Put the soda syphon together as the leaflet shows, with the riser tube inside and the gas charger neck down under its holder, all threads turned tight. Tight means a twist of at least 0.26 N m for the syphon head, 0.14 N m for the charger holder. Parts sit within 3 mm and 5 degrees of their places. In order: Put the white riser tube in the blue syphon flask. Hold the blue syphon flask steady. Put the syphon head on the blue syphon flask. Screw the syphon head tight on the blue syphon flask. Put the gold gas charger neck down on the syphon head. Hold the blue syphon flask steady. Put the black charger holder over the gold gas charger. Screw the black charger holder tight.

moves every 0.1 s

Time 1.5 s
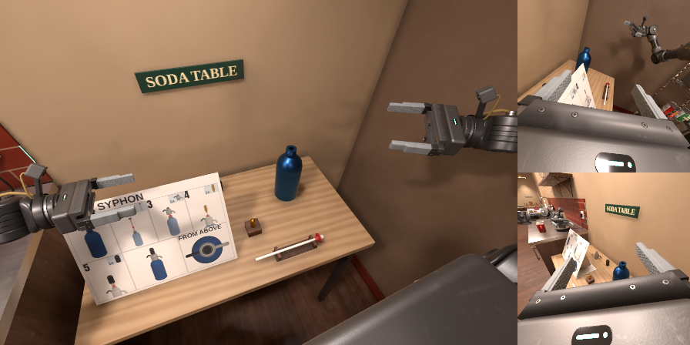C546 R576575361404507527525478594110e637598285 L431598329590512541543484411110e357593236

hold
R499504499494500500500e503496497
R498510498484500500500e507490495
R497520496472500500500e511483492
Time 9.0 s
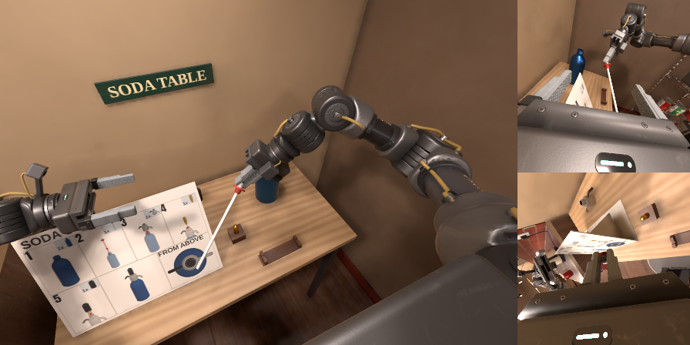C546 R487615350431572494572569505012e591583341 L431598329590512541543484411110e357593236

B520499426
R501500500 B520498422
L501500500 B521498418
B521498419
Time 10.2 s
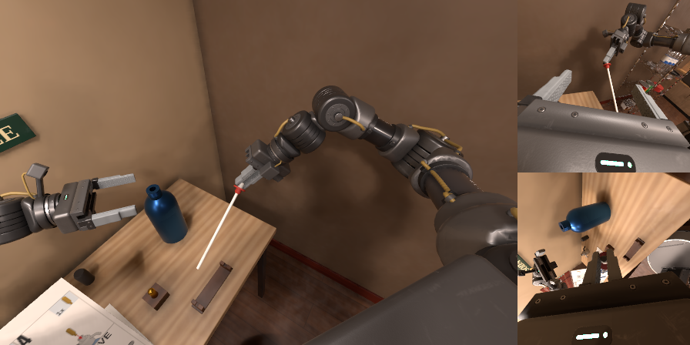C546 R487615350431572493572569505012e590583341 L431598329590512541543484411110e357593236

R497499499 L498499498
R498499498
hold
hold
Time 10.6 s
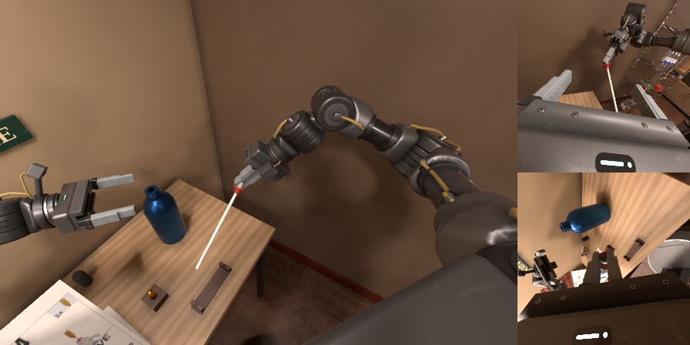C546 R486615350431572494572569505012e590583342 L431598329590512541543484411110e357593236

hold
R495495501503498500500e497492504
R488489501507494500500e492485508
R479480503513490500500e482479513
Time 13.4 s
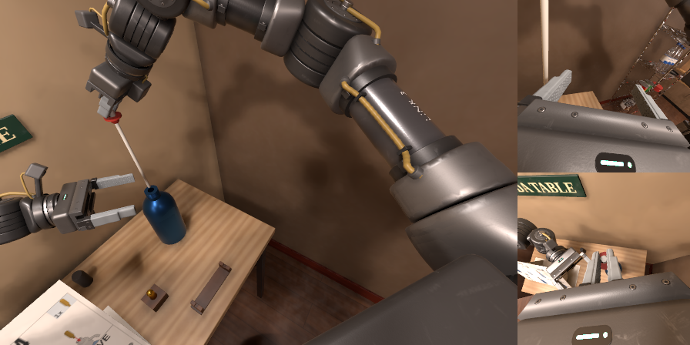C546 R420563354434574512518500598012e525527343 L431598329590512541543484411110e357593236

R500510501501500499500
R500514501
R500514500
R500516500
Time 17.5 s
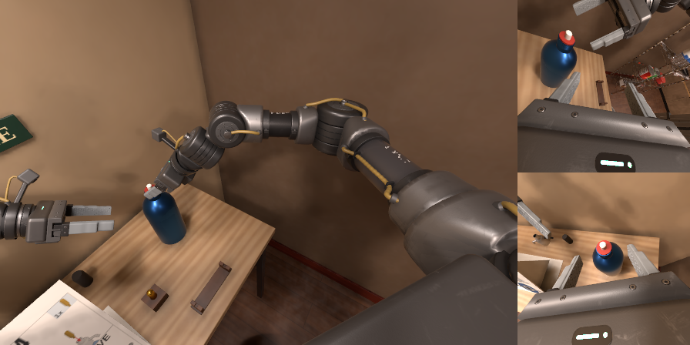C546 R429617353428568514518499598082e544572350 L416611322579548537558459430082e351580234

R519551496503500517500 L463527480476488516500
R520554495503500518500 L461526477478488516500
R519555495503500518500 L459526474479488516500e495481497
R517554497503500517500 L457526471480487516500e493474493
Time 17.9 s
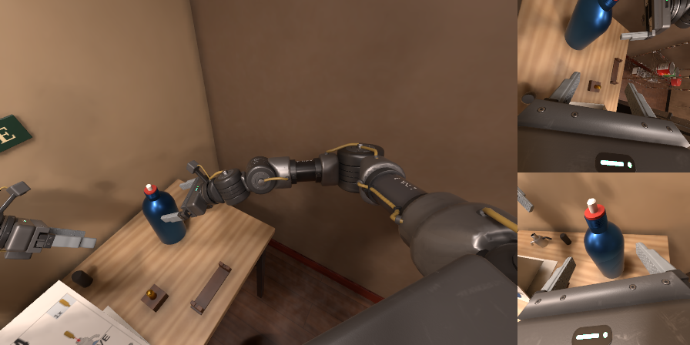C546 R436636351414549515518500598110e560596342 L401622313562573529576454454082e348573232

R512549498504500515500 L456525470482486516500e492470491
R504540499503500512500 L454525468484486516500e492471489
R495527501 L453526465485486516500e494477488
R491514501501500504500 L452526463486487516500e495479489
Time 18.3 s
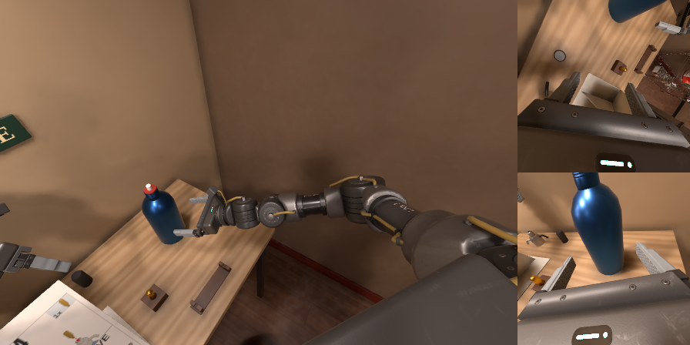C546 R440654351407533517518500598110e563610333 L383631302540590519591464480082e345563228

L452527461487487516500e496482488
R498504499 L452529460488488516500e497489487
R500499501 L454530460490488516500e497498487
L457535462491490515500e498506488
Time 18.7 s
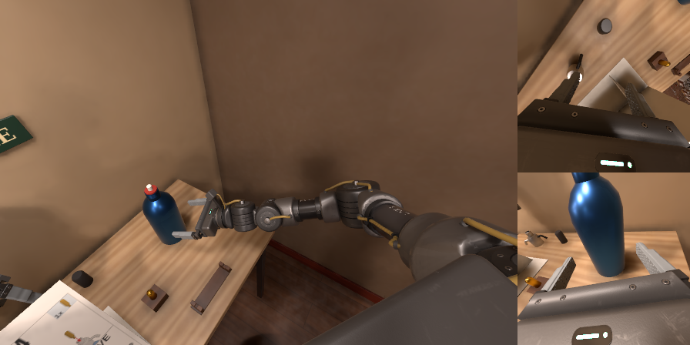C546 R438657351406531517518499598110e561612332 L363644285515599507599485503082e344559223

L463539466493491513500
L473538474495494510500
L485531486497497506500
L494522494498499504500
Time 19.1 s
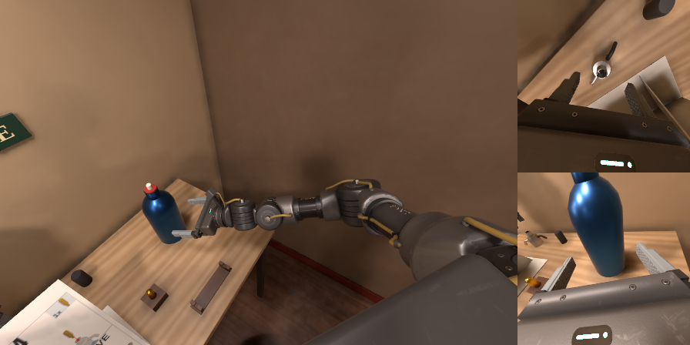C546 R438655351406531517518499598110e562611332 L352657275501600500599499513082e344562220

hold
hold
hold
hold
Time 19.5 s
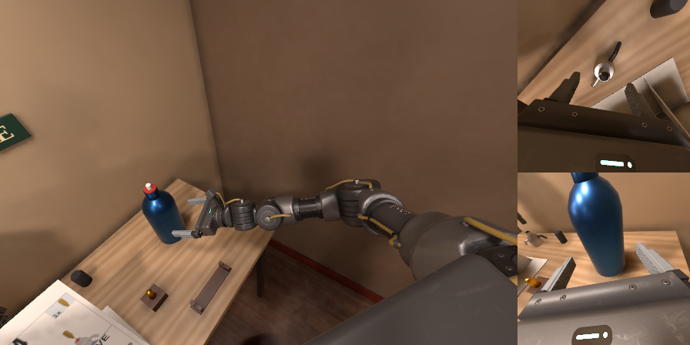C546 R438655351406531517518499598110e562611332 L351660274500600500599501513082e344564221

R488506501499500500500e485499498 L500513500501501499500
R477513504 L501526500501502499500
R468518505 L500535500500503499500
R467519506 L499534500500502500500
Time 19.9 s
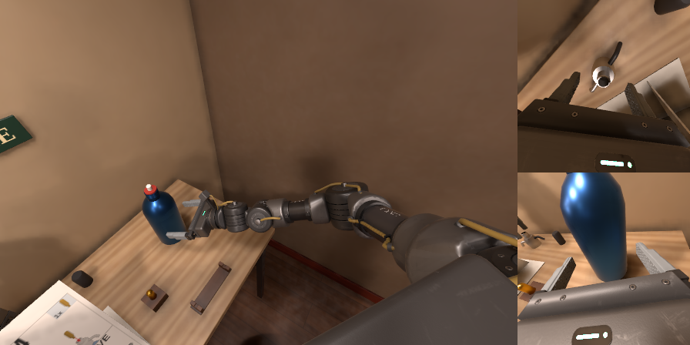C546 R431661352406531517518500598110e553613331 L352669274501600500599499511082e345568223

R470517505 L500530500
R475514505 L501526500
R481511504 L501520500
R484509503500501500460 L500517500500500500460
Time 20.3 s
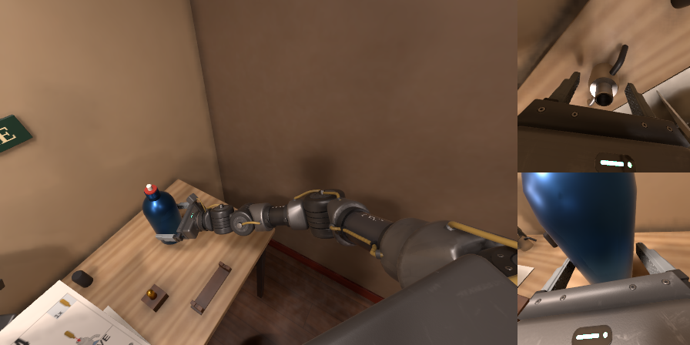C546 R420666354406531517517500598110e540615327 L352679275500600500599500510082e347574225

R491506502500501499460 L500510499500500500460
R496502500500500499460 L500504500500500500460
R500499500500500500460 L501499500501500500460
R500499500500500500490 L500499500500500500460
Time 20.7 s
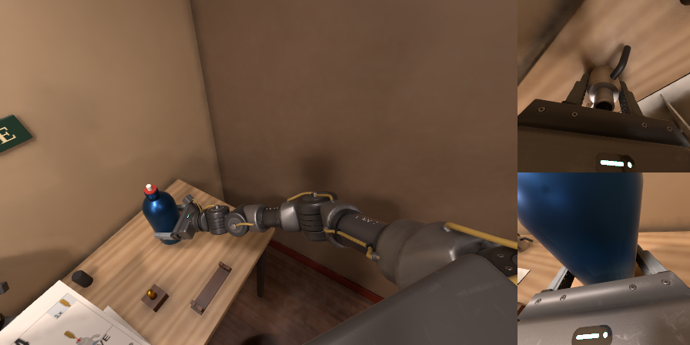C546 R418668354407531517518500598096e536616326 L352682274501600500599499510052e347575226

R500499500500500500490 L500499500500500500490
R500499500500500500490 L500499500500500500490
L500499500500500500490
hold
hold
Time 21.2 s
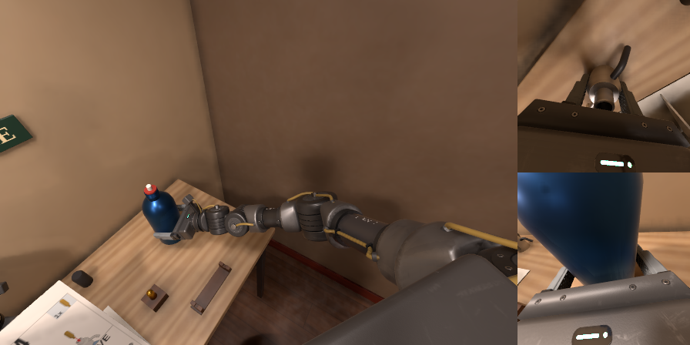C546 R418668354407531517518500598096e536616326 L352682274501600500599499510051e347575226

hold
hold
hold
L501499500
hold
L501498500
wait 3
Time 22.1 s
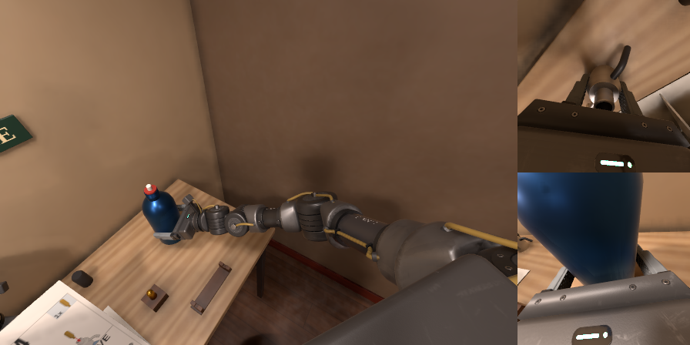C546 R418668354407531517518500598096e536616326 L352681274501600500599499510051e347575226

L500488500
L501477501
L504466505501496500500
L510462509500490500500
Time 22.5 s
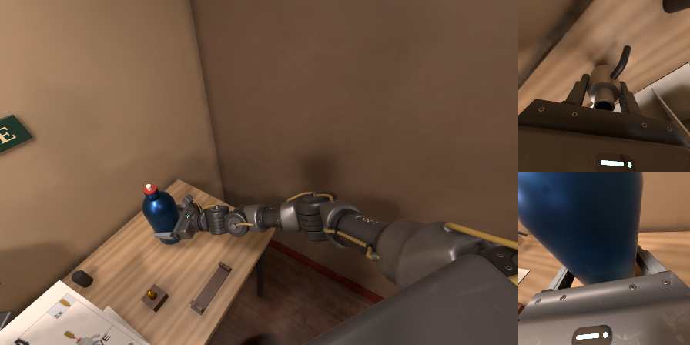C546 R418668354407531517518500598096e536616326 L353673275501600501599499513051e346571224

L520459521500482500500
L529459533500476500500
L535461542501471500500e507487537
L537463546500469500500e511479547
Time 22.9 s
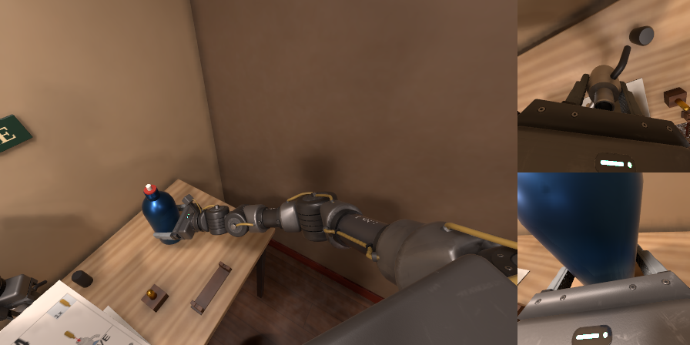C546 R418668354407531517518500598096e536616326 L362659286500600501592499539051e347566231

L537464547500468500500e515471553
L536464547500468500500e519465554
Re499498500 L536463547501467500500e523463552
L535463547501467500500e527462549
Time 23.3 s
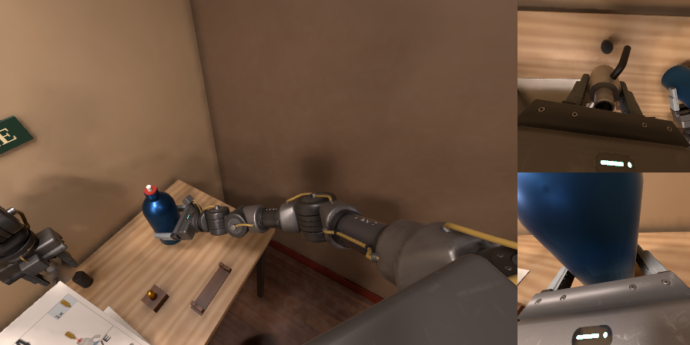C546 R418668354407531517518500598096e536616325 L375647304500600502567499574051e354555251

L536463546501467500500e531463547
L536462546500467500500e534465544
L536462544500467499500e538466542
L537461544500467499500e540470539
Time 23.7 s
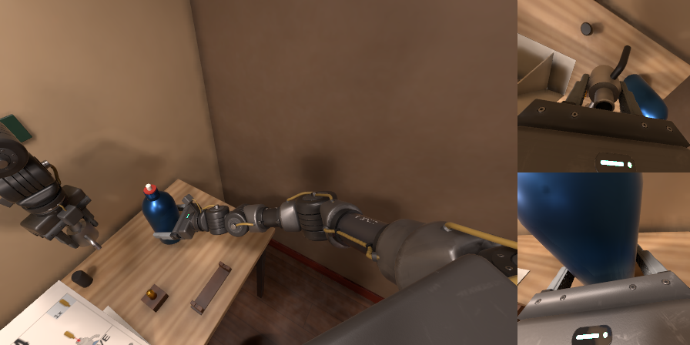C546 R418668354407531517518500598096e536616326 L391630323499600502524499597051e367541268

L537462542500468499500e543470536
L539462542500467500500e547473534
L540463541500466500500e551473532
L542465539500466500500e554476529
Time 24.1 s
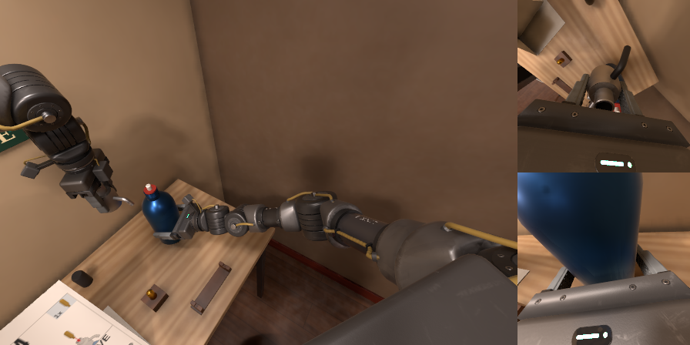C546 R418668354407531517518500598096e536615326 L405616339499600501481499598051e384530282

L543468538500465499500e556481527
L542474535500465499500e557489526
L534488527500468500500e546498520
L524502518500473500500e532507515
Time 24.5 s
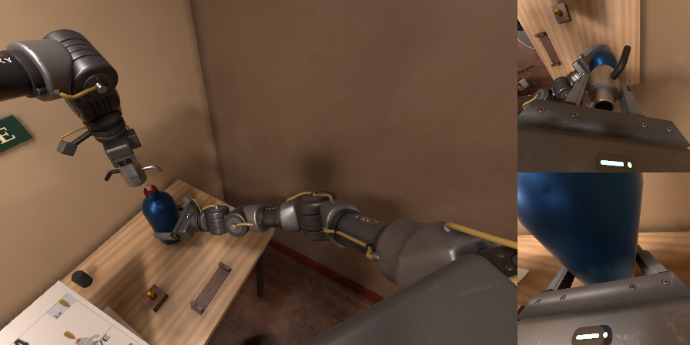C546 R418668354407531517518500598096e536615326 L420608352499600500440499580051e405525291

L513515509500482500500
L504518503
L500513500501498500500
L500505499
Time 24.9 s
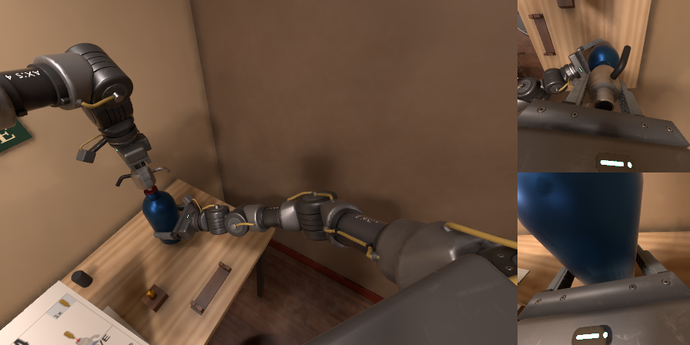C546 R418668354407531517518500598096e537615326 L422614354500600501431499573051e409529294

hold
hold
hold
L500502501499500499500
L500506501
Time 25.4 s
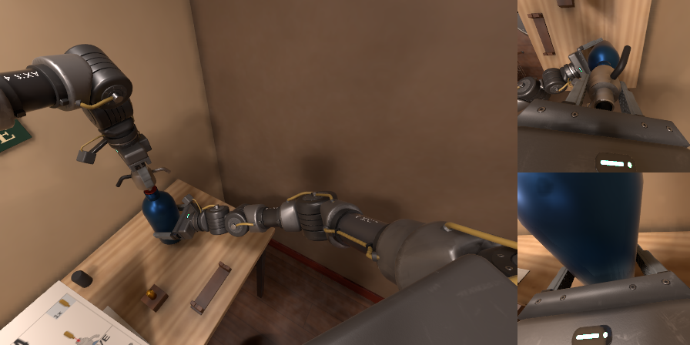C546 R418668354407531517518500598096e536615326 L422614354500600500431500573051e409530294

L501510501
L500511500
L500510499
L500509499500498500500
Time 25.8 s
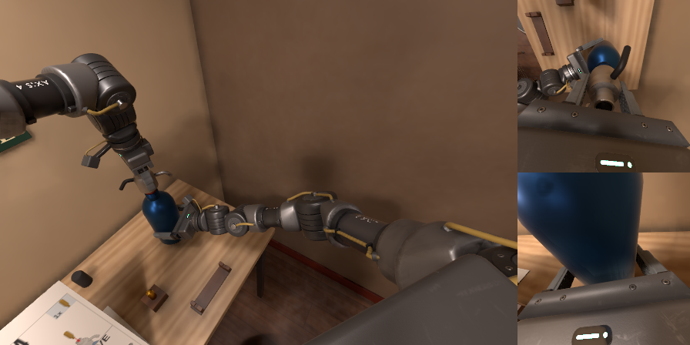C546 R418668354407531517518500598096e536615326 L422618354500600500431500573051e409533295

L500507499500490500500
L500505500500480500500
L500504500500469500500
L501503500500463500500e498505500
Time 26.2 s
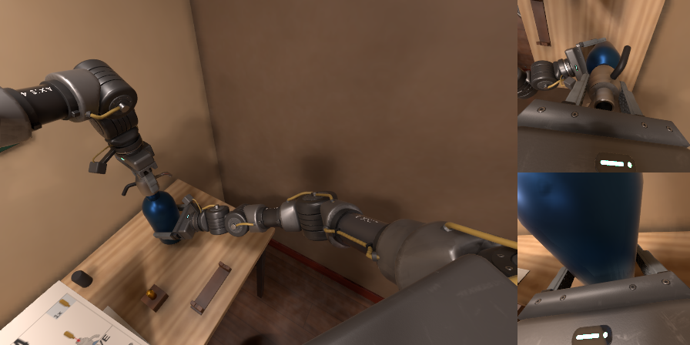C546 R418668354407531517518500598096e536615326 L422621354501600500420501560051e408536296

L500503499500461500500
L500502499500464500500e499501500
L500501499500477500500
hold
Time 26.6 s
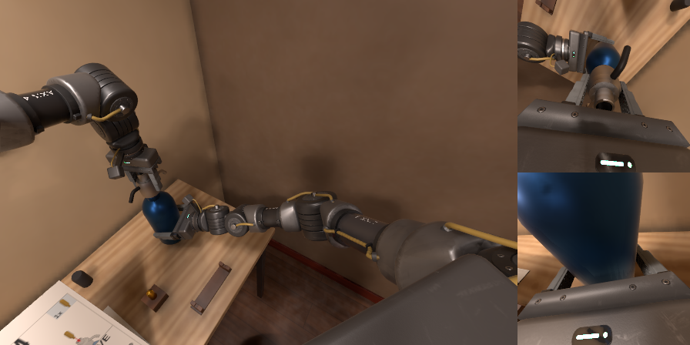C546 R418668354407531517518500598096e536615326 L422623354501600500401501513051e408538296

L500499500500498500500
hold
hold
L501499499
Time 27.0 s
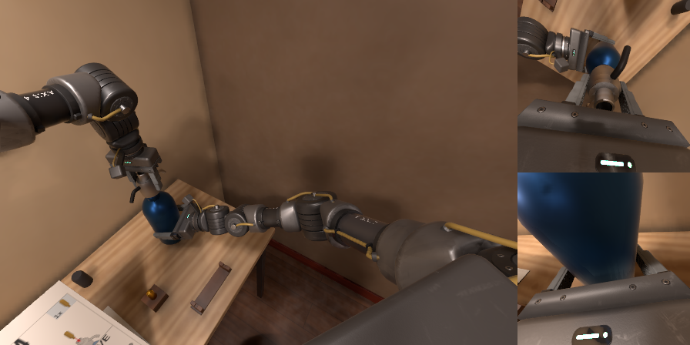C546 R418668354407531517518500598096e536615326 L422623354501600500401501511051e408538296

L501501499
L501504499
L500505499
hold
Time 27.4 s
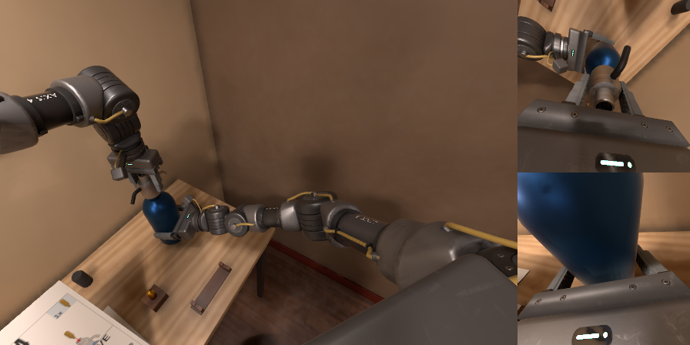C546 R418668354407531517518500598096e536615326 L422624354500600500401500511052e408539296

L501501499500507499500
L501501500500519499500
L501501500500535499500
L501501500500548499500e503489499
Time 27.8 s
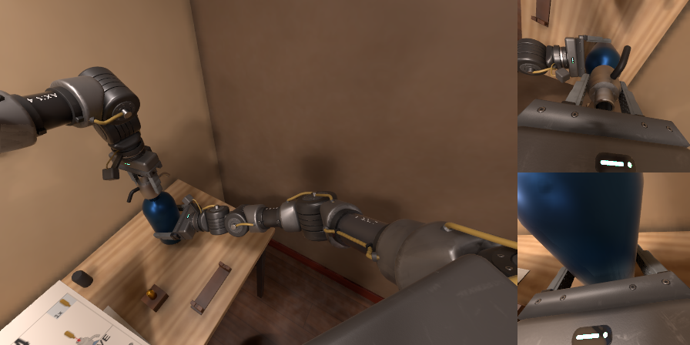C546 R418668354407531517518500598096e536615326 L422624354500600500408500540051e408538296

L501501499500557499500
L500500499500560499500
L500500499500560499500
L500500499500560500500e502496500
